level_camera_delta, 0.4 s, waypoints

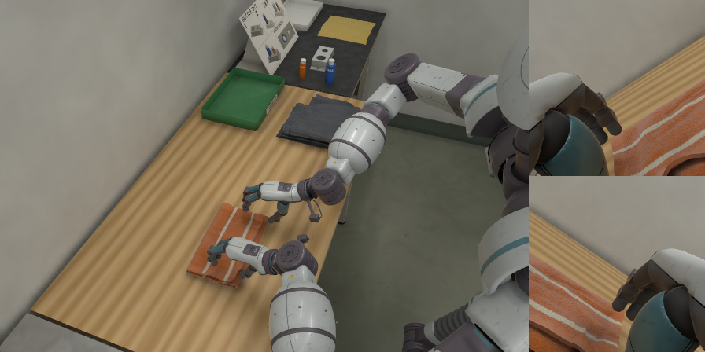R -16 1071 932, -41 90 12, -86 -43 26, 68, tips 21 14 153, 30 102 154, 5 102 155. L -97 1069 731, -39 91 16, 84 42 -34, 68, tips 21 -14 153, 30 -102 154, 6 -102 154. Base. Camera 1136, 0 70 71, 100 0 0

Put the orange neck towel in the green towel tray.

R518449492492499471500t500500500i500500500m500500500 L529449492489501472499t500500500i500500500m500500500 B500500500
